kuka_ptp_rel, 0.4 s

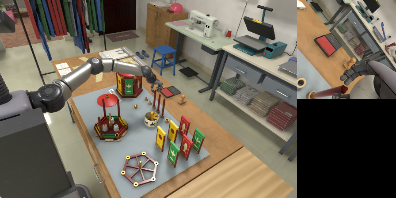R joints 104 55 -79 60 -92 43 149, 132 -771 164, -2 4 -100, -1 -100 -4, 26, tips 13 20 104, 20 58 105, 6 59 105, -9 34 55. Torso joints 831. Base. Camera -695 -153 931, 64 -44 -63, -53 -85 5

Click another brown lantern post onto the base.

PTP_REL {A1 -5.79, A2 2.67, A3 9.86, A4 -2.64, A5 0.51, A6 -5.69, A7 -1.50}
GRIP(16.7)
SET_thumb({thumb_x 0.2, thumb_y 4.4, thumb_z 0.0})
SET_index({index_x 0.0, index_y -3.5, index_z 0.0})
SET_middle({middle_x -1.0, middle_y -4.5, middle_z 0.0})
